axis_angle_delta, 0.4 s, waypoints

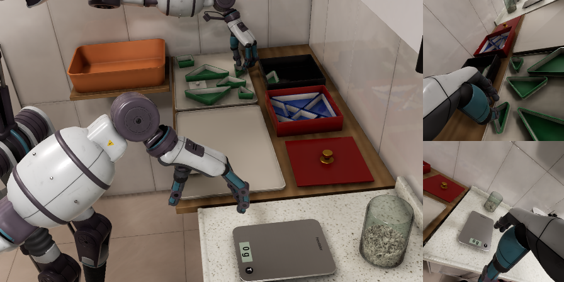R 597 -122 204, 0 0 -100, 97 26 0, 119, tips 21 -14 152, 30 130 154, 6 130 154. L 376 799 55, -5 2 -100, -93 36 5, 16, tips 21 -40 154, 34 -76 155, 9 -77 154. Base. Camera 899 -774 864, -32 75 -58, 93 36 -6

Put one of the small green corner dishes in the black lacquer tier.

right position: 0.0 0.0 0.0; thumb: 0.0 0.0 0.0; index: 0.0 0.0 0.0; middle: 0.0 0.0 0.0
left position: -0.1 0.1 -2.3; rotation: -0.73 0.45 0.52 0.1; gripper: 0.0; thumb: 0.0 -1.0 0.0; index: 0.0 0.9 0.0; middle: 0.0 0.8 0.0
base: 0.0 0.0 0.0
